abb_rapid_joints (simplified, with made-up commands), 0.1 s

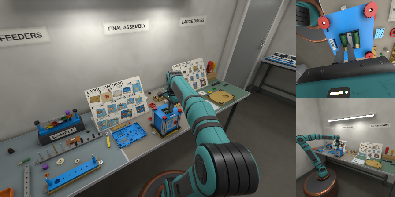R joints 42 -23 121 0 83 61, 326 -237 175, 0 0 -100, 98 -22 0, 12. Base. Camera -91 412 771, 57 -60 -56, -72 -69 1
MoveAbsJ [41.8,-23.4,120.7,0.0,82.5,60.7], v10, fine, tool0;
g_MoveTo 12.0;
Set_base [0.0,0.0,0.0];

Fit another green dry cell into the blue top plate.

MoveAbsJ [41.8,-23.4,120.9,0.0,82.4,60.7], v10, fine, tool0;
g_MoveTo 22.0;
Set_base [0.1,0.1,0.0];
